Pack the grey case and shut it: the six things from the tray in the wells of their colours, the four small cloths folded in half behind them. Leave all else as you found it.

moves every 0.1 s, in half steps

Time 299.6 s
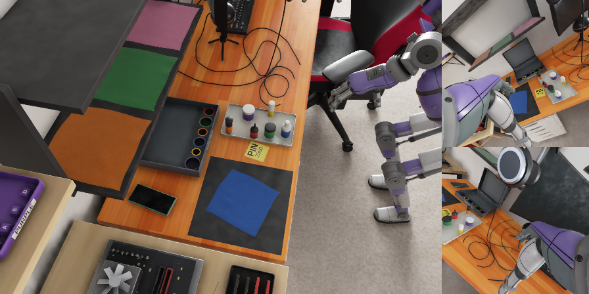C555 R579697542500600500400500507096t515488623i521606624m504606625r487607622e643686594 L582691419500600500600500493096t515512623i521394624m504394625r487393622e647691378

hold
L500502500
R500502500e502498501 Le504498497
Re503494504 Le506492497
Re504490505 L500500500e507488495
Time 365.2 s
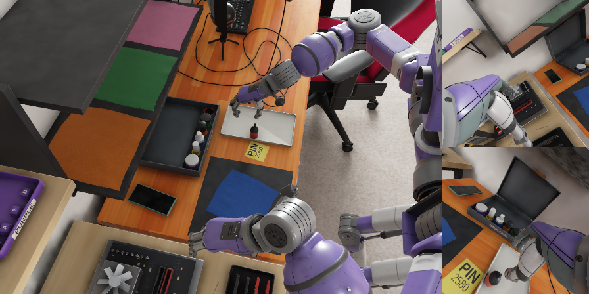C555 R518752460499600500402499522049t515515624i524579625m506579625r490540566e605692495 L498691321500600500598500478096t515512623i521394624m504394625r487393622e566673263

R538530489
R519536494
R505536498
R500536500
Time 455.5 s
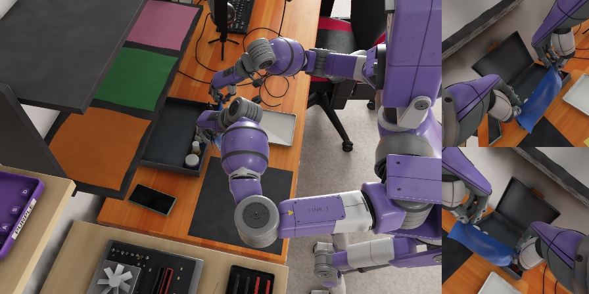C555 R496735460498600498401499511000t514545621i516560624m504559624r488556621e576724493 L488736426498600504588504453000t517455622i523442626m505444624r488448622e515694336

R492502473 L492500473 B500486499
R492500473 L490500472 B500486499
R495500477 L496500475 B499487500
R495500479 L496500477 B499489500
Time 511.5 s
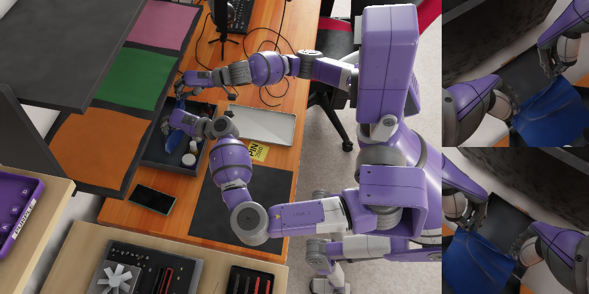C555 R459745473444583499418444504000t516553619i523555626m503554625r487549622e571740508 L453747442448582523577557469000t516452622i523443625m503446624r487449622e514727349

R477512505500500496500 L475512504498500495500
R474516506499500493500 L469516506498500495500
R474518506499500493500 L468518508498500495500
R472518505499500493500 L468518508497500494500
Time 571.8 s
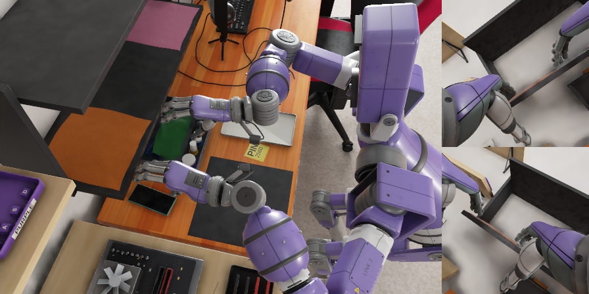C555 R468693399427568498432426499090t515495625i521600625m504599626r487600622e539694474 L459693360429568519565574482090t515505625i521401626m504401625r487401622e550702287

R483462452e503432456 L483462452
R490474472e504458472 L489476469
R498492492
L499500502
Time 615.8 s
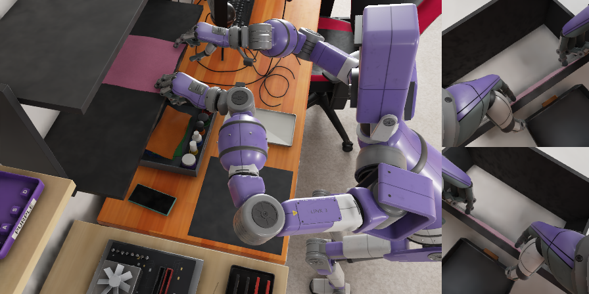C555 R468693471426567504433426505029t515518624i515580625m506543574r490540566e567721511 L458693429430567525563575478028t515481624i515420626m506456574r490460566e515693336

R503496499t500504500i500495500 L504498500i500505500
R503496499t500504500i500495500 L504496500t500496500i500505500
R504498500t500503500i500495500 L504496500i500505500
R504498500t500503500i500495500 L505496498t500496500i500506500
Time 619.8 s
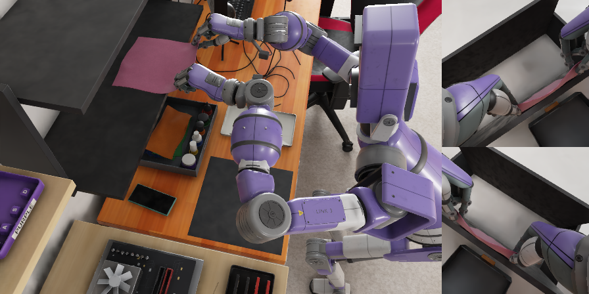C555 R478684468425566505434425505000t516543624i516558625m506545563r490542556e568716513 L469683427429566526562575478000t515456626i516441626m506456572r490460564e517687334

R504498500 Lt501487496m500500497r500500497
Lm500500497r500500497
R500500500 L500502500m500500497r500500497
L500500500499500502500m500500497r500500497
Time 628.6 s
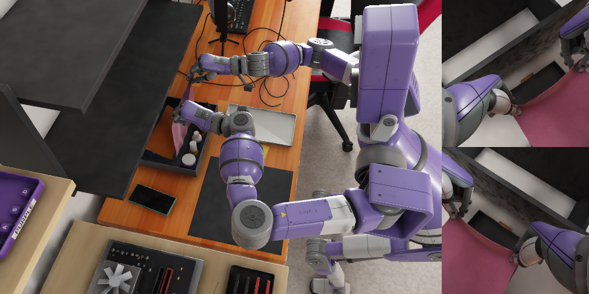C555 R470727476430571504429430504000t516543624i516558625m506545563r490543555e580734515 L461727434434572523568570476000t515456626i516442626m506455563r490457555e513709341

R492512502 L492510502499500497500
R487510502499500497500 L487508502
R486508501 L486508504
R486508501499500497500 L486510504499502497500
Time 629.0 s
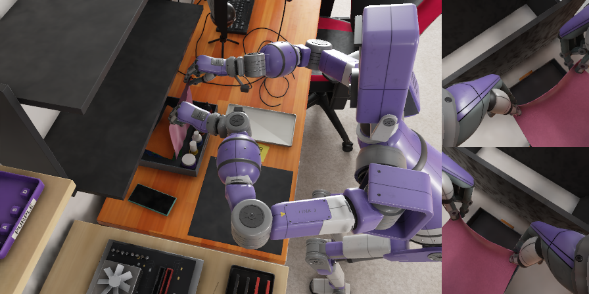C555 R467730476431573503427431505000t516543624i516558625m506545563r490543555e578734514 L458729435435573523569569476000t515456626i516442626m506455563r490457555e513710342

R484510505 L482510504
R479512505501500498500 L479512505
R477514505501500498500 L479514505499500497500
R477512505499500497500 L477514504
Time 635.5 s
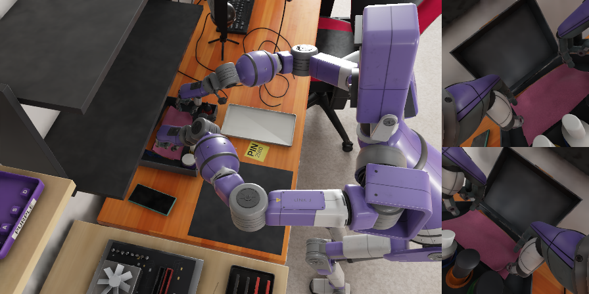C555 R461766477475597501403475507015t515526624i515568626m507544574r490540566e565734506 L449765437476597508591525467014t515474624i515432625m507457574r490460566e512716355

R502492501 L503492499
R504490500 L504490500
R504490500 L505490498
R503490499 L505490498
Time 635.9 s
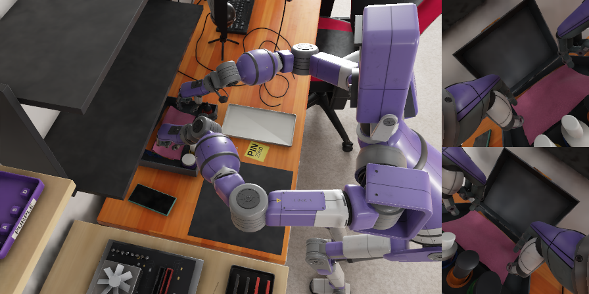C555 R462764477475597501403475506015t515526624i515568626m507544574r490540566e566733507 L450763437476597508591525467014t515474624i515432625m507457574r490460566e512715355

R503490499 L503490499
hold
hold
hold
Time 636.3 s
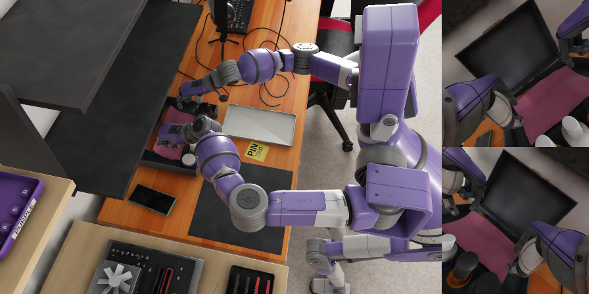C555 R462763477475597501403475507015t515526624i515568626m507544574r490540566e566733507 L450762437476597508591525467014t515474624i515432625m507457574r490460566e512715354

R501482498501498503500 L504484497501500503500e498486495
R505466496501496507500 L507466495502500505500
R505458496500496509500 L507458495502500508500
R506460494501494510500t500498500i501502500 L507460492504500509500t500503500i500497500
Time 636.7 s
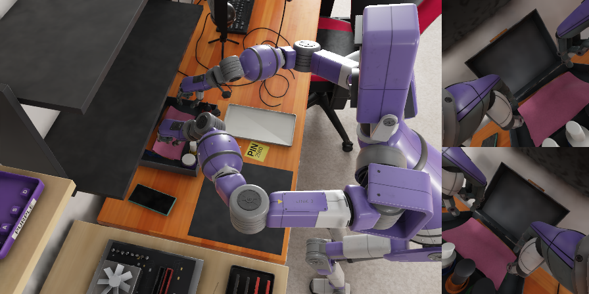C555 R463756477470595500405470504015t515526624i515568626m507544574r490540566e567731509 L451755436472595510590530468014t515474624i515432625m507457574r490460566e512712352

R508460486499492518500t500492500i501507500 L516462475505504512500t500509500i500491500
R511458476499490527500t500487500i500512500 L527462455506508515500t500514500i500486500
R514456471499490531500t500483500i500516500 L532460445507510515500t500514500i500487500e513488414
R514456471499490531500t500482500i500518500 L531460444507512517500e518488417
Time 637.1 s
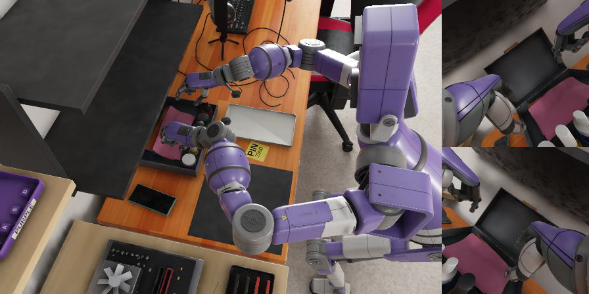C555 R465747471452588498412452497036t515512625i515582626m507544574r490540566e572732511 L456747427462591517584542464035t515488624i515418625m507457574r490460566e513710338

R513460473498490529500t500482500i500518500 L530462446507512517500e523494421
R513458473497490530500t500499500i500501500 L531462444507512515500t500501500i500501500e529498418
R504456472497490530500t500501500i500498499 L528466436509514516500t500505500i500495500e538502409
R495454472497492530500t500498500i500502499 L525466425513516518500t500510500i500489500e550506404
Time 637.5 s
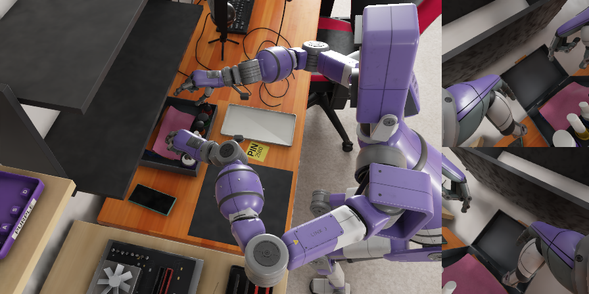C555 R466736465434575492426434492047t515504625i515589626m507544574r490540566e576735513 L462738414452584527573555460042t515492624i515414625m507457574r490460566e520709320

R489454469497494530500t500488500i500512499e494548474 L523470421513516518500t500515500i500484500e561510401
R488454468496494532500t500484498i500514498e490588444 L523470421512516520500t500517499i500485499e569510408
R488456473494494531500t500489498i500510498e488604423 L524468422512516520500t500513499i500488498
R488460480495496529500e486588422 L521472427511516517500
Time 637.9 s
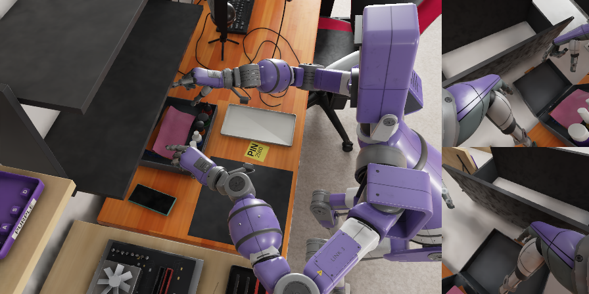C555 R463726459419557486443418492070t515489623i515604624m507544574r490540566e574750502 L467731397444573540559569457070t515511623i515396624m507457574r490460566e534711299

R492476489497498519500e491550450 L513482455506510510500
Re496518482 L503494486503504504500
R499500502
hold
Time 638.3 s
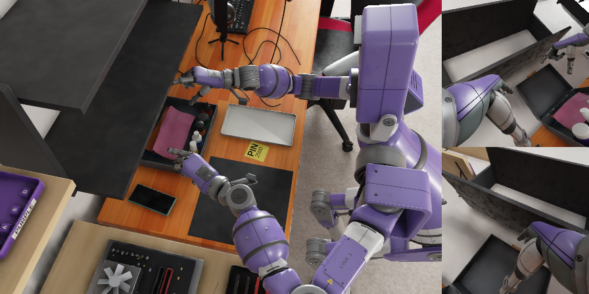C555 R462724458416553486448415492072t515488623i515606623m507544574r490540566e572757496 L468729393443570543555571457072t515512623i515394624m507457574r490460566e540712293

L500500500
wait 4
Rm500500501
Ri502500501m499501512r500499505
Ri504500501m498514535r499502526
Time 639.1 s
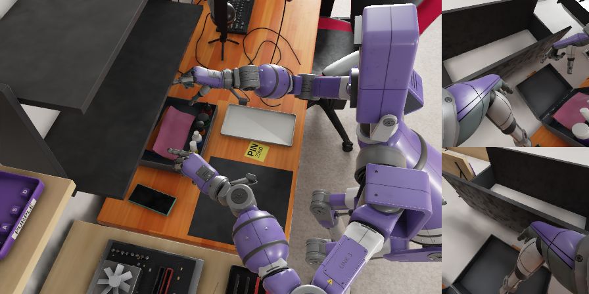C555 R462724458416553486448415492072t515488623i515606623m506543577r490540567e572757496 L468729393443570543556571457072t515512623i515394624m507457574r490460566e540711293

Ri505500501m498537547r498529551
Ri504500500m498557537r498557550
Rm499543517r499558529
Rm500526502r499542505
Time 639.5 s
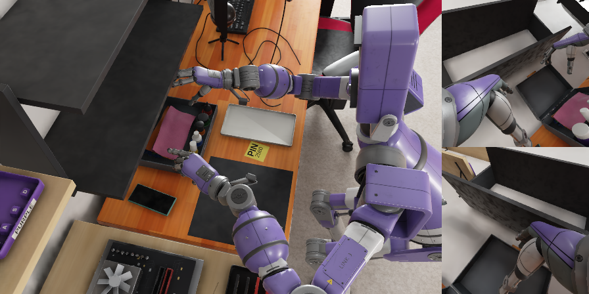C555 R462724458416553486448415492096t515488623i521603625m504594626r488587624e572757496 L468729393444570543556571457072t515512623i515394624m507457574r490460566e540711293

Rm500513499r500517498
Rr500509498
Rt505503501i501506498m500505500
Rt532522502i502517493m500509499r499505499
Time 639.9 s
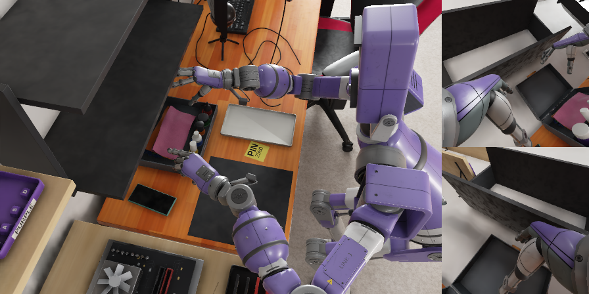C555 R462723458416553486448415492096t515488623i521602625m504606625r488605622e572757496 L468729393444570543556571457072t515512623i515394624m507457574r490460566e540711293

Rt556552490i503526487m500522495r498514495
Rt554579470i504530480m500536485r497525488
Rt519589454i504526479m501532483r496527484
Rt487570459i503518483m501523484
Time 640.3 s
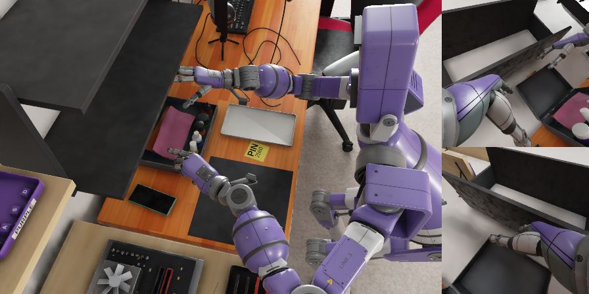C555 R462724458416553486448415492059t579564599i525634608m504641613r485630611e572757496 L468729393443570543556571457072t515512623i515394624m507457574r490460566e540711293

Ri502509491m500512490r498510492
Rt491513490i501500499m500505495
Rt495503500i499483511m500492506r500498501
Rt502498502i497459514m500467516r501480510
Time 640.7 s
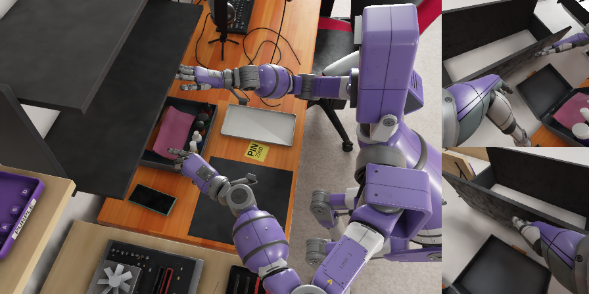C555 R462724458416553486448415492027t561602575i526637603m504650605r483639604e572757496 L468729393444570543556571457072t515512623i515394624m507457574r490460566e540711293

Rt501496504i497449505m500448511r503457510
Rt501497503i498459496m500447501r503449500
Rt502498501r502460492
Rt504497500i500493496
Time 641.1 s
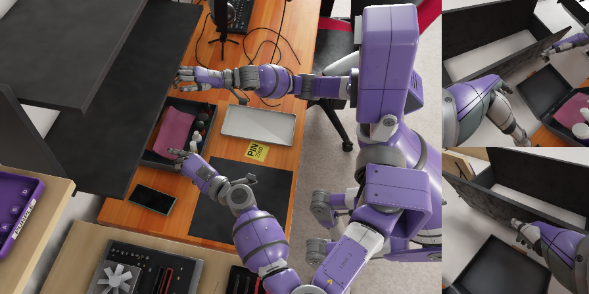C555 R462724458416553486448415492000t561598579i523584608m504590614r486585609e572757496 L468729393443570543556571457072t515512623i515394624m507457574r490460566e540711293

Rt503497501i500497497m500494497
Ri500498498
R485498499501500503500e490506485
R459492496500500509500e471512461
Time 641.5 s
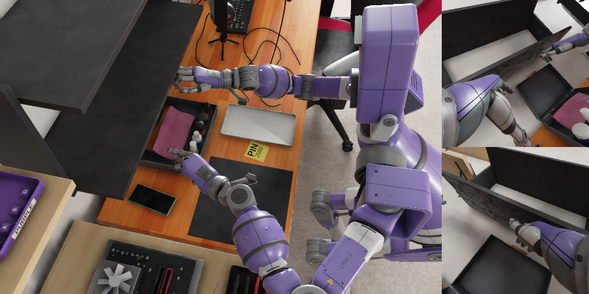C555 R461723458416552486448415492000t564596579i523581605m504584611r486578605e571757495 L468729393443570543556571457072t515512623i515394624m507457574r490460566e540711293

R439488494497502514500e459510446
R434486496498502517500e456504444
R434486496499502515500e456496451
R434486496499502515500e454490454
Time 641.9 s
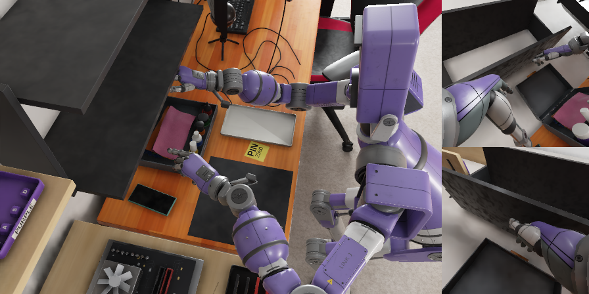C555 R447720457411543486458410494000t564596580i523581605m504584611r486578605e562758484 L468729393443570543556571457072t515512623i515394624m507457574r490460566e540711294

R437490495498502512500
R440494497498504508500
R442498498500504504500
R444500499501504503500
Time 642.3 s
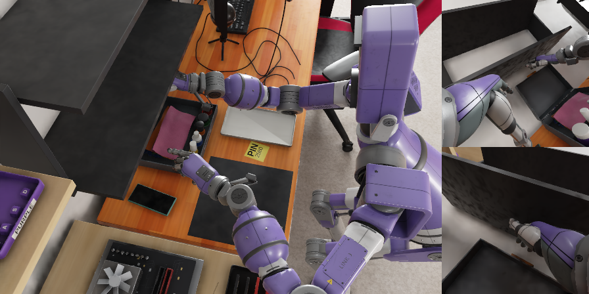C555 R433718456408537487464407495000t564596580i523581605m504584611r486578605e553753477 L468729393443570543556571457072t515512623i515394624m507457574r490460566e540711293

R443500501499506502500
R443500501499506502500
R443500501
R443500501501504503500
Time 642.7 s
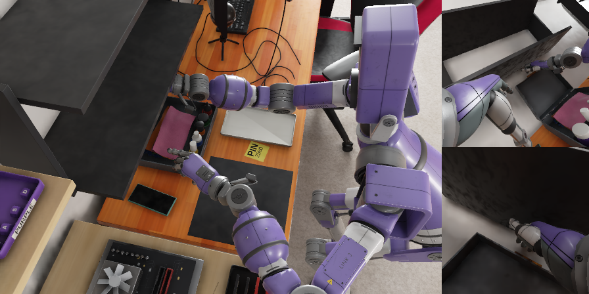C555 R420718456407535490465406497000t564596580i523581605m504584611r486578605e544743470 L468729393443570543556571457072t515512623i515394624m507457574r490460566e540711293

R454500500
R480500498500502500500
hold
hold
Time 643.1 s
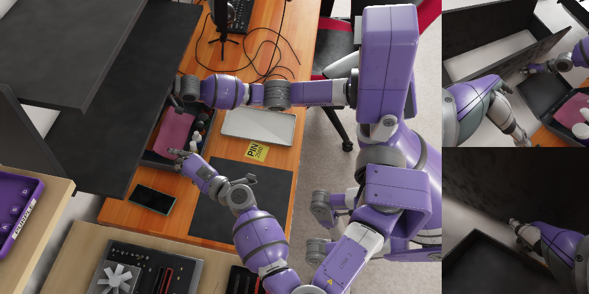C555 R414718456406534491466406497000t564596580i523581605m504584611r486578605e540736467 L468729393443570543556571457072t515512623i515394624m507457574r490460566e540711293

R500502500
R494502499
R486502501500502500500
R481500501
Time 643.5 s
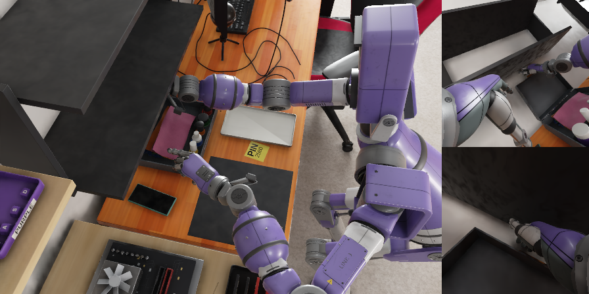C555 R413718456406534492466406497000t564596580i523581605m504584611r486578605e539734465 L468729393443570543556571457072t515512623i515394624m507457574r490460566e540711293

R479502500500502500500
R484504500
R493510501
R499514502
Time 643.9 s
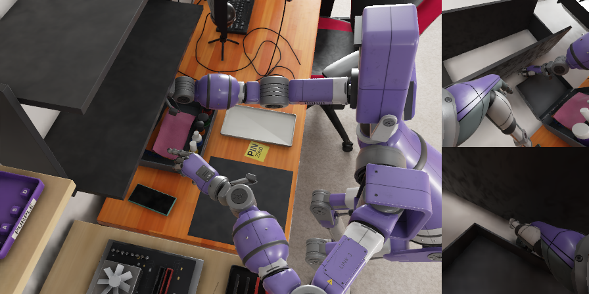C555 R410719456406534493466406498000t564596580i523581605m504584611r486578605e536728462 L468729393443570543556571457072t515512623i515394624m507457574r490460566e540711293

R499518502
R500516500e500498500
R500516500e501498503
R502512501
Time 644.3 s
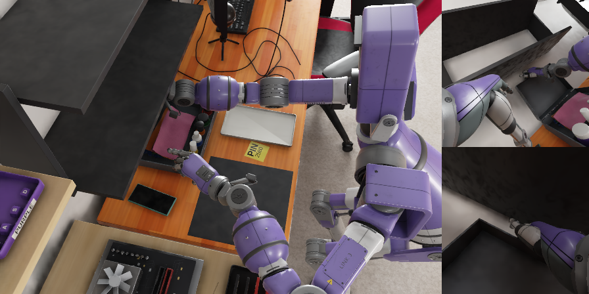C555 R410723457406534493466406498000t564596580i523581605m504584611r486578605e536727462 L468729393444570543556571457072t515512623i515394624m507457574r490460566e540712293

R500506500
hold
hold
hold
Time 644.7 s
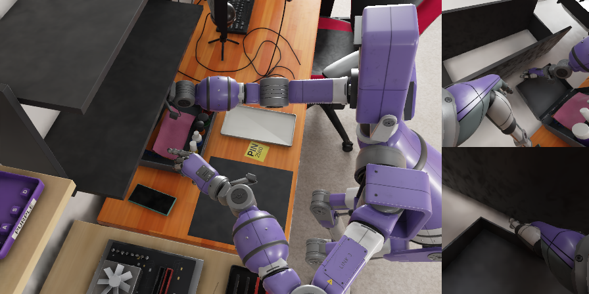C555 R410724457406534493466406498000t564596580i523581605m504584611r486578605e536728462 L468729393443570543556571457072t515512623i515394624m507457574r490460566e540712293

R512500495
R526500494
R531498497500498500500r501500500
R533498498500498500500
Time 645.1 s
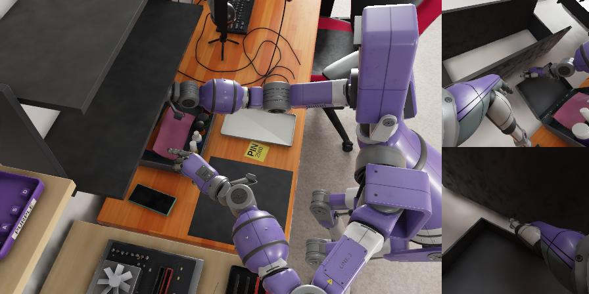C555 R414724455407535492465406497000t564596580i523581605m504584611r486579606e540738465 L468729393444570543556571457072t515512623i515394624m507457574r490460566e540712293

R532498495500498500500
R532500495500498500500r500498500
R531500494
R531502494498498499500m501500500
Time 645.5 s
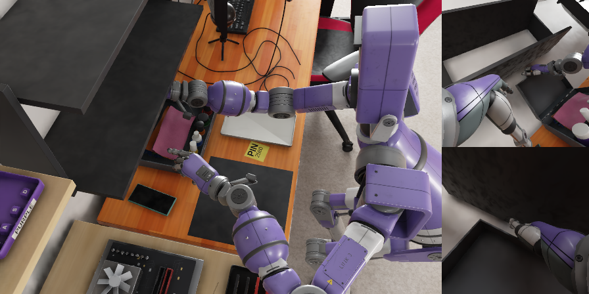C555 R421723454407535491465406496000t564596580i523581605m504584611r487580606e545747467 L468729393444570543556571457072t515512623i515394624m507457574r490460566e540712293

R531502494498496499500m501499500r500496499
R528504495
R526504494501496498500
R526504494499496497500m500499499r500495499
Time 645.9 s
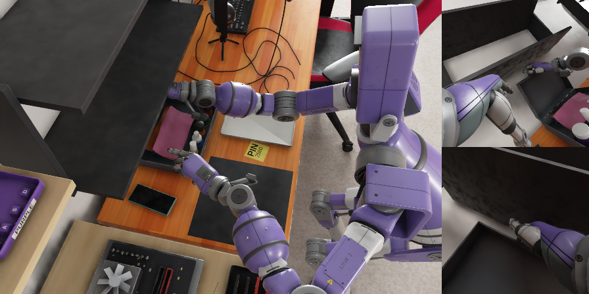C555 R427723453407536489465407495000t564596580i523581605m505584611r487580606e550752470 L468729393444570543556571457072t515512623i515394624m507457574r490460566e540712293

R526504494
R526504494499498497500r500495499
R527504497499496497500
R525504496
